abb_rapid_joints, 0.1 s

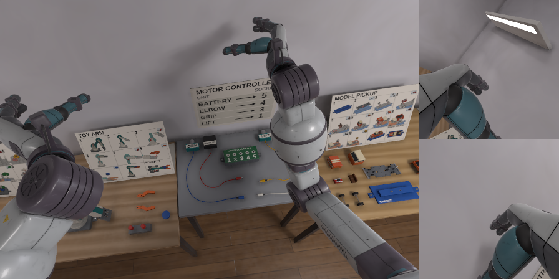R joints 66 -6 -18 114 -9 -86 92, 778 23 692, 73 65 -21, 67 -74 8, 119, tips 21 -14 152, 30 130 154, 6 127 155. L joints 30 97 16 135 40 -88 150, 559 495 747, 96 -3 -26, -5 -100 -6, 119, tips 21 14 152, 30 -130 154, 6 -130 154. Torso joints 542. Base. Camera 186 162 1077, 55 0 -83, -12 -99 -8
T_ROB_R: MoveAbsJ [66.0,-5.8,-17.9,114.4,-9.4,-86.2,92.0], vmax, fine, tool0;
T_ROB_R: g_MoveTo 119.0;
T_ROB_R: Set_thumb [21.4,-13.5,151.9];
T_ROB_R: Set_index [29.6,129.6,153.6];
T_ROB_R: Set_middle [5.8,127.2,154.8];
T_ROB_L: MoveAbsJ [29.8,97.3,15.9,135.1,40.2,-88.3,150.2], vmax, fine, tool0;
T_ROB_L: g_MoveTo 119.0;
T_ROB_L: Set_thumb [21.4,13.5,151.9];
T_ROB_L: Set_index [29.9,-129.6,153.6];
T_ROB_L: Set_middle [5.8,-130.1,154.5];
Set_torso [541.7];
Set_base [0.0,0.0,0.0];

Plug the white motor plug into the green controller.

T_ROB_R: g_MoveTo 89.9;
T_ROB_R: Set_thumb [21.2,-13.5,151.9];
T_ROB_R: Set_index [22.6,129.6,152.6];
T_ROB_R: Set_middle [7.8,56.2,109.8];
T_ROB_L: MoveAbsJ [29.9,97.2,15.8,135.1,40.1,-88.4,150.1], vmax, fine, tool0;
